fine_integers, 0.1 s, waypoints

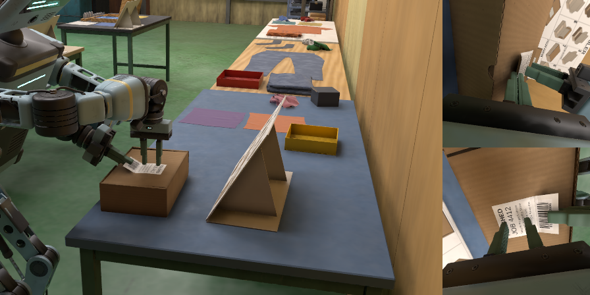R 541 -64 110, 0 -1 -100, -100 0 0, 30. L 471 -67 100, 88 -1 -47, 47 0 88, 0. Base. Camera 906 -1417 662, -11 93 -34, 99 13 3
54077,-6444,10998,22211,-22151,60,3020,47118,-6745,10041,15596,15534,9255,0,0,0,0

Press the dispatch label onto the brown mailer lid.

53878,-6471,9598,22318,-22076,60,3020,47123,-6754,10045,15598,15534,9257,23,-13,-16,0
